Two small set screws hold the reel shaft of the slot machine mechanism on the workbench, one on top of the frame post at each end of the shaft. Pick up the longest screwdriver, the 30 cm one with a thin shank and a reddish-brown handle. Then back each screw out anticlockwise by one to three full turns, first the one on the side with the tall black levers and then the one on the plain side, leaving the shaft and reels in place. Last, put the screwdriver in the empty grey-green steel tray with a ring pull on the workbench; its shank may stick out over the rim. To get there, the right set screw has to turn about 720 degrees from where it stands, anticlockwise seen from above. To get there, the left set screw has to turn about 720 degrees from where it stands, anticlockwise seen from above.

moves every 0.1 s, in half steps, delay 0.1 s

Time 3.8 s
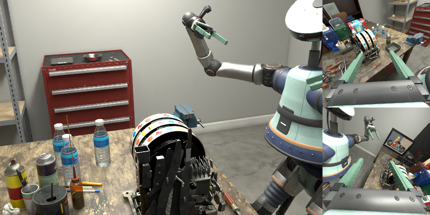C521 R554558585541526412420465452080e560604657 L606575487410539522527508596080e669612436

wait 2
Le487498499
Le476500496
Le473500497
Le473502497
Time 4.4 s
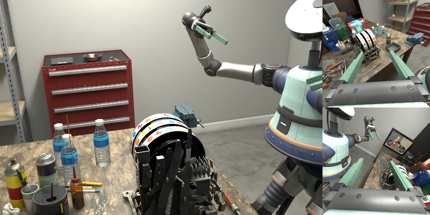C521 R554558585541526412420465452080e560604657 L606575487410539522527508596080e666612435

Le470502497
Le466498498
Le466498498
L499498501500500500464e460496498
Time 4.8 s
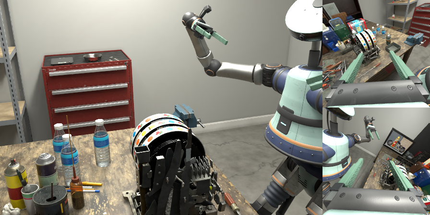C521 R554558585541526412420465452080e560604657 L606575486410539522527507596080e660613435

L486512500496504496500e475504501
L466532498488508489500e499512501
L445554497481512482500
L431572498475516477500
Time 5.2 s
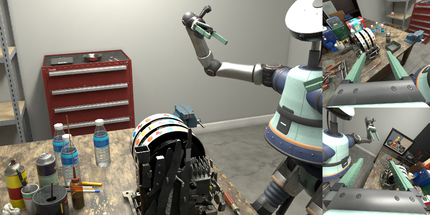C521 R554558585541526412420465452080e560604657 L603578486413543523530510595059e655613435

L426582499472518474500
L431584501471518473500
L435586505468520470500e465482500
L437588506467522468500e429492505
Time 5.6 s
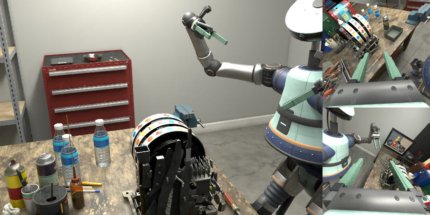C521 R554558585541526412420465452080e560604657 L587595486426563523544521587044e654614435

L439590509465522467500e424490508
L447590510465522467500e432480510
L454590511464522468500e435480513
L458590513465522467500e428478520
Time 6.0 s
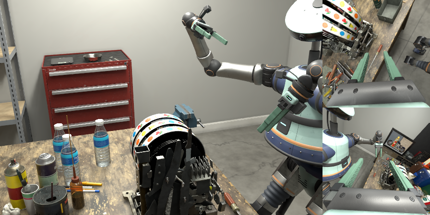C521 R554558585541526412420465452080e560604657 L574615488448584514564527572044e639611437

L458588513465522467500e426474526
Re499500501 L458586510465522467500e427470530
L459586511465522467500
Re499500501 L459588511465522467500e424466546
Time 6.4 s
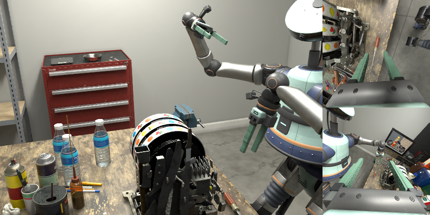C521 R554558585541526412420465452080e560604657 L565634490473596497582525552044e623605442

L459588511465522467500e425450556
L456584508465522467500e420464570
Re504496501 L462572508469520471500e427496569
L472552506478514479500e448496555
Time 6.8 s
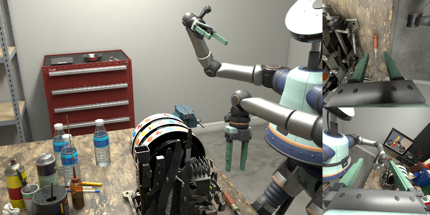C521 R554558585541526412420465452080e560605656 L556653492495596474594513533044e606599455

L486530503488508489500e473488535
L494512500e490492513
hold
hold
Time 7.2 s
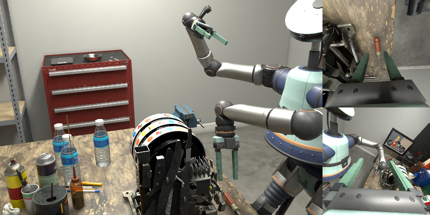C521 R554558585541526412420465452080e560604657 L551661493503593464597506525044e598597464

hold
L503516497500500500496
L507534490
L508550483500498500500
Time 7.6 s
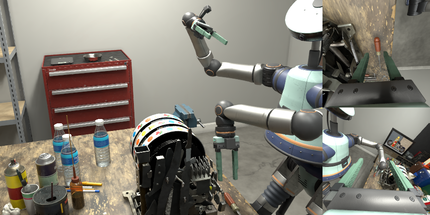C521 R554558585541526412420465452080e561604657 L552662493503593464597507525040e598598463

L509560481
L507564487500498500500
L504564493
L501546499
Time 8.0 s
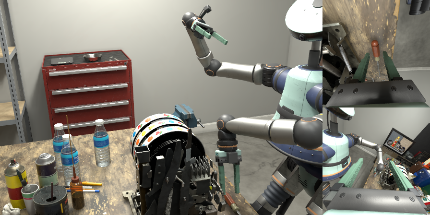C521 R554558585541526412420465452080e561604657 L553674489503593464596507526040e600604461

L500524500
hold
hold
L500502500
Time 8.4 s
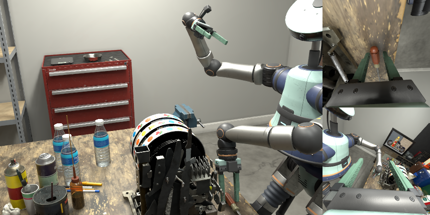C521 R554558585541526412420465452080e560604657 L553681489504593464596507526040e599607462

hold
hold
L500504500
L500506500
L500508500
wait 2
L500504500
L500502500501500501460
L500500500
hold
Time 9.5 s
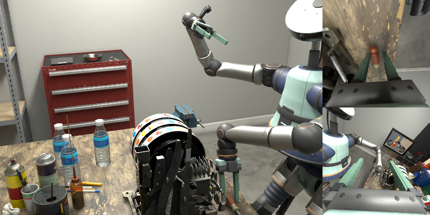C521 R554558585541526412420465452080e561604657 L554681489504593464596506526031e599607462

hold
L500500500
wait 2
R500496500 L500496500
R500488500e500488500 L500488500e500486500
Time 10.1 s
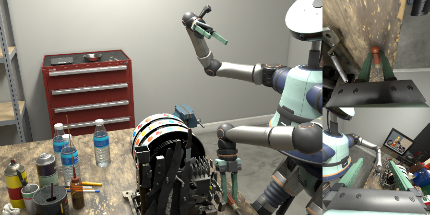C521 R554558585541526412420465452080e560604657 L553681489503593464596507526025e600607461

R500474500e500474500 L500472500e499470501
R500460500e500460500 L500458500e499460501
R500450500e498454496 L500448500e500452500
R500452500e496452496 L500450500e500454500
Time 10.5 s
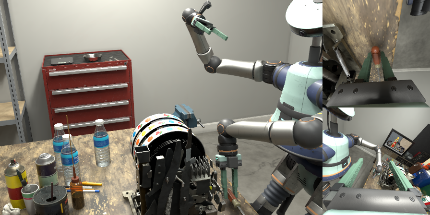C521 R554552585541526412420465452080e560598657 L553675489503593464596507526025e600602461

R500454500e499456499 L500454500e500456500
R500454500e501454501 L500456500e501456501
R500456500e501454501 L500454500e501454501
R500456500e500456500 L500454500e499454501
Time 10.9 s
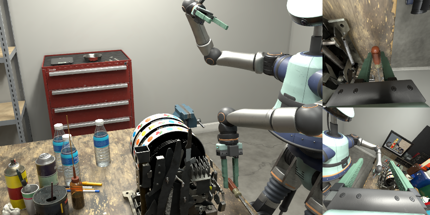C521 R554542585541526412420465452080e560588656 L553665489503593464596507526025e600592461

R500458500e500458500 L500456500e499458501
R500460500e500460500 L500460500e499462501
R500462500e501462501 L500464500e501462501
R500462500e501462501 L500462500e501458501
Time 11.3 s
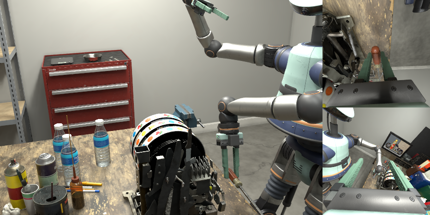C521 R554533585541526412420465452080e560579656 L553655489503593464596507526025e600583461

R500466500e503464506 L500466500e499462501
R500478500e503474506 L500476500e499472501
hold
R500498500
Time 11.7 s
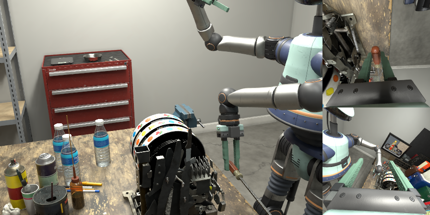C521 R554526585541526412420465452080e560571657 L554648489503593464596507526025e600575461

hold
hold
hold
R501506479500504497468 L499476499505492510500
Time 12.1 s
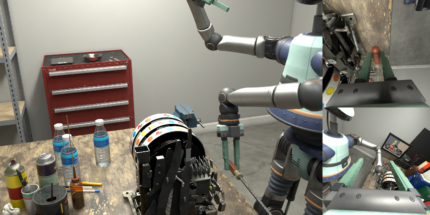C521 R554526585541526412420465452080e560571657 L553648489503593464596507526025e600575461

R503514456497508494500 L494452497510484518500
R504518435497512492500 L493432493515478525500
R502522422497514492500 L491420492519474529500
R503524418497516492500 L491414492522472532500
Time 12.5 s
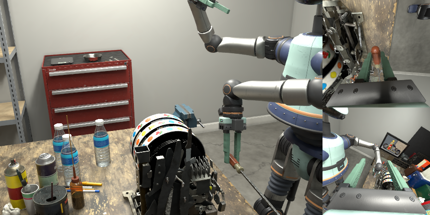C521 R554528576537523410416467457061e560574657 L552639488495595471592516536025e605571456

R503524415495516490500 L493412490521472533500
R503524418495516490500 L493410490521472533500
R502524419495516490500 L494412489521472533500
R502524416495516490500 L493410487521472533500
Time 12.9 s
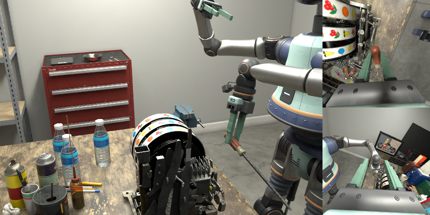C521 R555533558528518406409472468048e559578654 L551621486476596483576530558025e616566447

R503524418495516490500 L494412486521472533500e549480477
R503526418495516490500 L495412487521472533500e552480477
R502524419495516490500 L497412486521472533500
R502524419497516489500 L497412486521472533500
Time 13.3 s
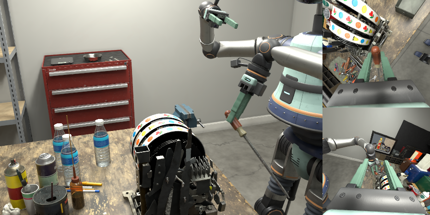C521 R555539540517514402405478480048e557580649 L550601483454588491553535577025e628562441

R503524418497516489500 L498412484521472533500
R503524418495516490500 L500410483521472533500
R502524419497516492500 L501410482521472533500
R502526419497518492500 L502410483521472533500
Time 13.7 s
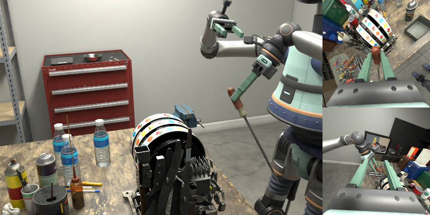C521 R556544522507510401401485492048e554577641 L549582480435576492526532591025e636560438

R502526419495518490500 L502412483521472533500
R502524419495516490500 L504412482521472533500e524486498
R499526417497516489500 L505412483521472533500
R499526419497516489500 L507414481521472533500
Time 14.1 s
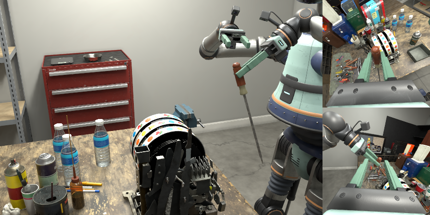C521 R556550504495507400400492504048e551577627 L550562476420559487499519598025e642558437

R499524422495518490500 L508418483521474533500
R498518441496514493500 L507436487515480525500
R500510465498508496500 L504462493508488515500
R500504486 L500480497504494507500
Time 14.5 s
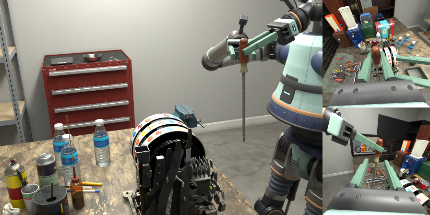C521 R556555488485505401401499515048e552585609 L552546472412542479478503597025e644556437

R498502496500502500500 L500494500
hold
L500500500499500501500
hold
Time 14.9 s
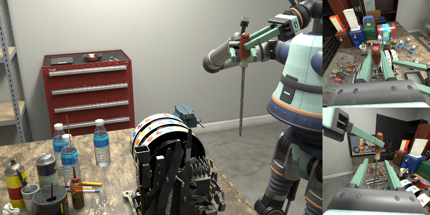C521 R556556486483505402401500517048e553586606 L552543472411540477475500597025e643555438

hold
R498500487500500500492
R494502472
R492504456
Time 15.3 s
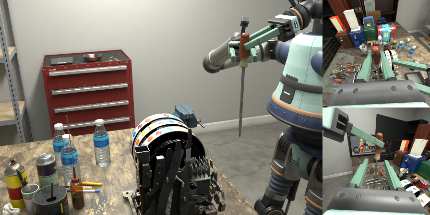C521 R556556485483505402401500517045e553586606 L552543472411539477475500597025e644555438

R490506449
R489504448
R490504449
R492504459
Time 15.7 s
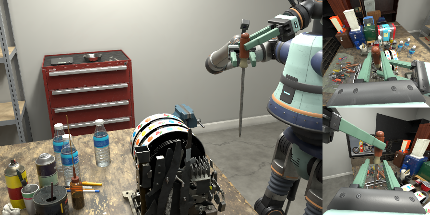C521 R554557474483505402401500517040e555585597 L552543472411539477475500597025e644555438

R493502469
R495500485
hold
hold
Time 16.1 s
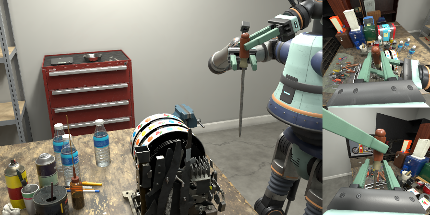C521 R552557467483505402401500517040e557583592 L552543472411539477475500597025e644555438

R499500501500500500460
hold
R500500500
hold
hold
